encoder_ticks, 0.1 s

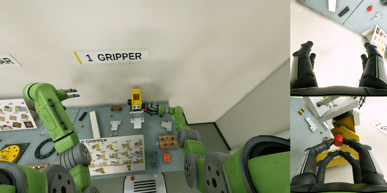R joints 14 12 31 23 121 -107 -60, 574 -62 954, 25 97 -6, 34 -3 94, 16, tips 18 -16 145, 18 16 145, -18 5 145, -18 -4 145. L joints 30 -13 81 59 34 -106 -56, 563 479 1160, 55 33 -77, -51 86 0, 126, tips 18 74 147, 18 -74 147, -18 -74 147, -18 74 147. Torso joints 803. Base. Camera 111 -6 1647, 65 -6 -76, -9 -100 0
2208,2189,2400,2308,3425,831,1364,16,18,-16,145,18,16,145,-18,5,145,-18,-4,145,2393,1901,2972,2722,2430,840,1409,126,18,74,147,18,-74,147,-18,-74,147,-18,74,147,803,0,0,2048

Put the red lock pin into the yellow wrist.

2195,2181,2404,2314,3425,845,1360,1,18,15,128,16,-29,113,-18,-36,111,-18,37,111,2393,1901,2972,2723,2430,840,1409,126,18,74,147,18,-74,147,-18,-74,147,-18,74,147,803,0,0,2048
